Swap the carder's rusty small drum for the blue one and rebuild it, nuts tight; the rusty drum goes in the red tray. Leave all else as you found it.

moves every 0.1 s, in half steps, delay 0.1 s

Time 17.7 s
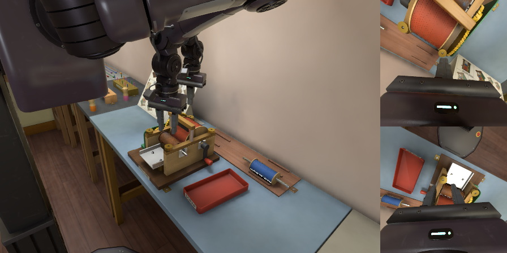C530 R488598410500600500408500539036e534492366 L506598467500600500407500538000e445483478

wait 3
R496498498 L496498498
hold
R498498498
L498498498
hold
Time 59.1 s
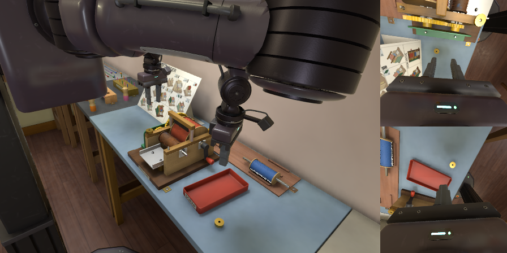C530 R529599375500600500447500415000e528509302 L468599466499600501418500442035e412495501

R492494606500608500500e544474618 L498494398498602500500e575480467
R494498605500610500500e533462621 L496498400498600500500
R494498605500608500500e522474614 L497498406498596500500
R494496605500604500500e510482616 L496500430500590500500
R494498605500600500500e501488613 L497500456500580500500
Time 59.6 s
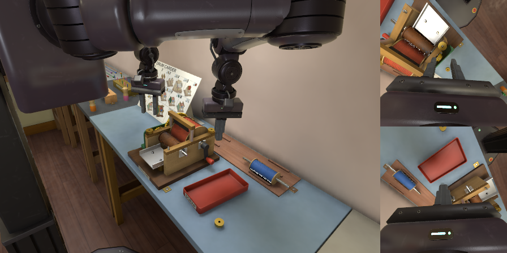C530 R528598404499600500400499500000e539503333 L468598440499600500406499534035e431490493

R494498605500594498500e493490608 L498498480498550500500
R492498606502588498500e486500600
R494498601502578498500e481514593
R495498589500568500500e478518583
R496498565500556500500
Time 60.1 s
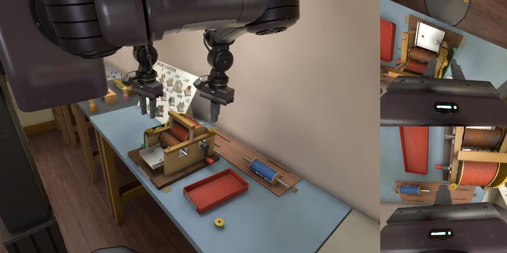C530 R527598433500600499433500574000e536502362 L468597436499600500420500560035e436488489

R497498539502544500500 L498500496
R498498516502526500500
hold
hold
hold
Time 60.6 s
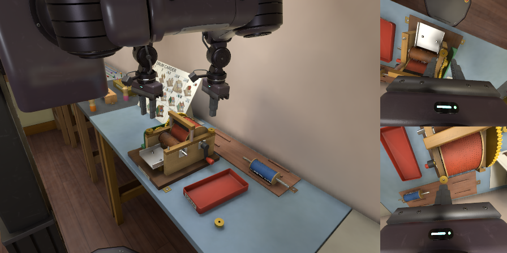C530 R527598441500600500455500589000e533505371 L468598436499600500420500560035e436489489

hold
hold
R498510498500504500500 L498512500500504500500
R498522498500510500500 L498528500500506500500
R498540500500514500500 L498548500500508500500
R500554500500516500500 L500562500500510498500
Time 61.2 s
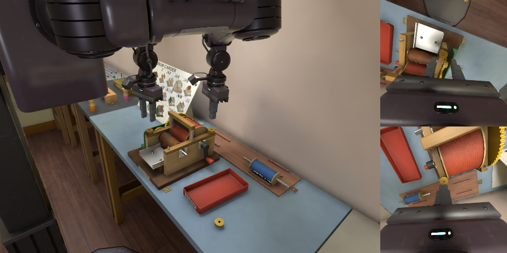C530 R527601441500600500460500591000e533506371 L468602436499600500422500563035e437491489

R500552498500512500500 L498556500502512498500
R498538498 L498542500502512500500
R498528498e493510513 L498528498500510500500
R498522498 L496518497500510500500
R498516498 L498510498500522498500
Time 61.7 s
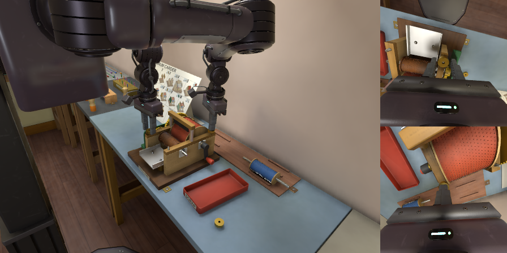C530 R527613441500600500466500594000e532513374 L468615436499600500429500570035e441499488

R498520498 L500504496498538500500e531444458
R498524498 L502500500500538500500e553398417
R498524496500500500500 L502498504502522500500e533430440
hold
hold
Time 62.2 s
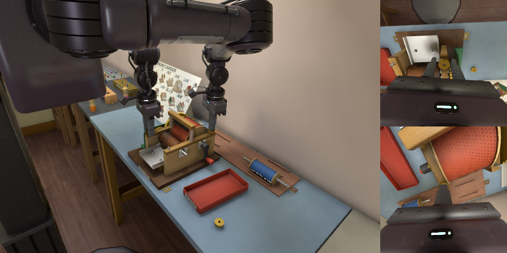C530 R527613441500600501466500594000e532514374 L468615435500600501449499586035e449486476

L498500504498498500482
hold
L500498500500500500500
hold
hold
